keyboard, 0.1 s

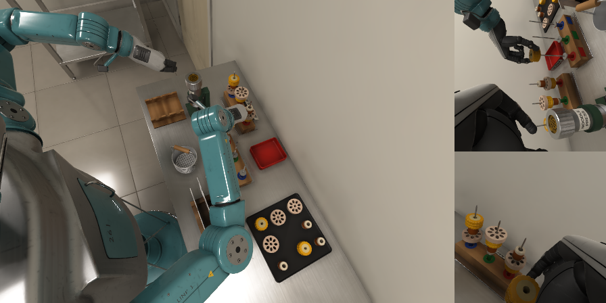R 36 628 394, -15 95 27, 87 0 50, 24, tips 15 20 124, 15 73 125, 6 44 65. L -164 550 551, 32 74 59, -88 1 47, 14, tips 15 -26 125, 16 -67 126, 6 -44 74. Base. Camera 822, 4 91 41, 100 -5 0

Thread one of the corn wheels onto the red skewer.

R> f14 x15
